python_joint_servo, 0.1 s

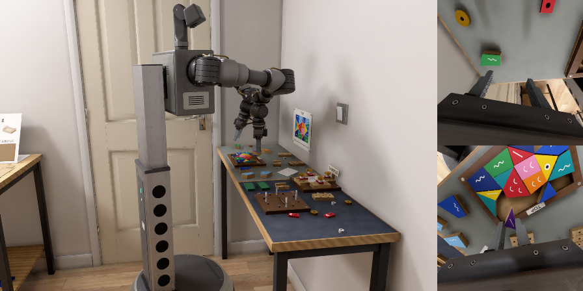R joints 83 1 -109 92 -70 -7 37, 456 -19 85, 0 0 -100, 60 80 0, 22. L joints 90 23 -126 82 -73 10 105, 502 312 85, -24 23 -94, -68 -73 0, 70. Torso joints 839. Base. Camera -476 -1504 527, 41 88 -23, 90 -43 -1
right.servo_j([1.456, 0.021, -1.911, 1.597, -1.230, -0.121, 0.653])
right.gripper.move(0.022)
left.servo_j([1.572, 0.400, -2.192, 1.431, -1.280, 0.174, 1.837])
left.gripper.move(0.070)
torso.move(0.839)
base.move(0.000, 0.000, 0.000)

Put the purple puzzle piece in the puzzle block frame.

right.servo_j([1.433, -0.055, -1.885, 1.484, -1.253, -0.109, 0.786])
right.gripper.move(0.017)
left.servo_j([1.541, 0.390, -2.206, 1.278, -1.309, 0.260, 1.839])
torso.move(0.840)
